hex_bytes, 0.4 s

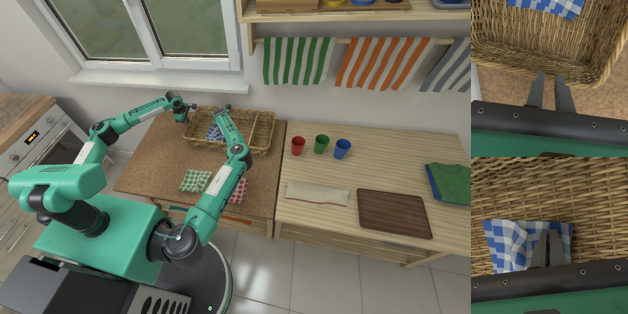R -173 1003 961, 0 92 38, 96 10 -25, 3. L -390 901 935, 4 99 15, -25 16 -96, 16. Base. Camera 1038, -9 80 59, 99 11 0

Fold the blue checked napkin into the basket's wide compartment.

8138437F088F7F683FF84800800800800800800DAF800800800
